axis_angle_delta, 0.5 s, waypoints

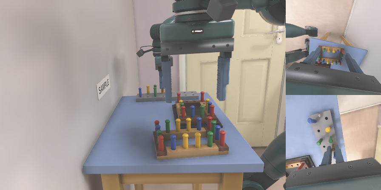R 453 -299 791, 0 0 -100, 0 -100 0, 12. L 399 168 891, 0 1 -100, 100 0 0, 80. Base. Camera 456 524 1001, 9 -95 -29, -99 -7 -7

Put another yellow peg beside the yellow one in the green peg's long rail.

right position: 0.0 0.0 1.3; rotation: -0.85 0.50 -0.15 0.1; gripper: 0.0
left position: 0.0 0.0 0.0; rotation: 0.22 0.97 0.13 0.1
